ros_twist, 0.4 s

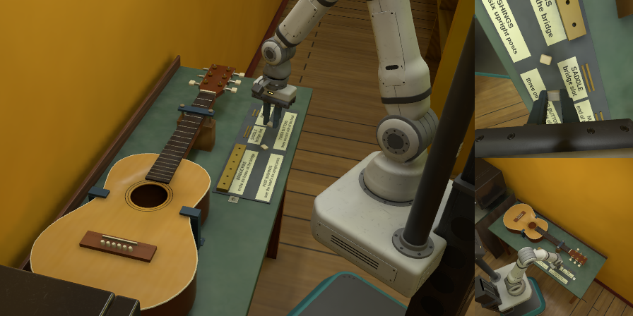R 440 12 59, 0 0 -100, 98 21 0, 19. Base. Camera -342 1083 940, 51 -61 -61, -74 -67 5

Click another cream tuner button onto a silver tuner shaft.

twist: {linear: {x: 0.139, y: 0.014, z: 0.130}, angular: {x: 0.00, y: 0.00, z: -0.69}}
gripper: {position: 0.000}
cmd_vel: {linear: {x: 0.000, y: 0.000}, angular: {z: 0.000}}
